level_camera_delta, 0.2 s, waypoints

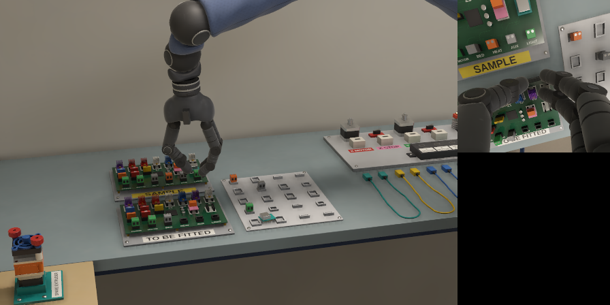R -81 696 1576, 7 100 4, 99 -7 -8, 15, tips 0 -19 176, 15 18 178, -15 18 178. Base. Camera 774, 0 39 92, 100 1 0

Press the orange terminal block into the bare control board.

R525500520498456502501t500500500i500501500m500500500 B500500500
